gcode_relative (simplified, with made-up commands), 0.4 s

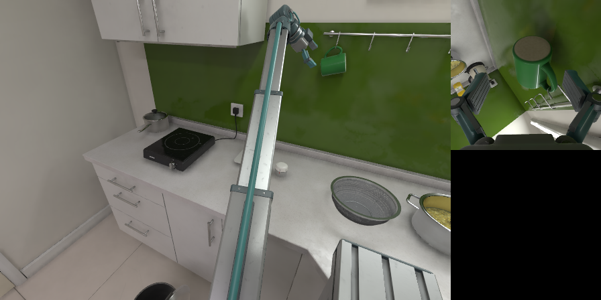R 112 -948 1372, -58 -54 -61, 18 -81 56, 96. Base. Head -62 32. Camera -3 91 1503, 40 -75 -53, -88 -47 0

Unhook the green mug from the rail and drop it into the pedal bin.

G91 G1 X-28.3 Y-32.7 Z-24.3
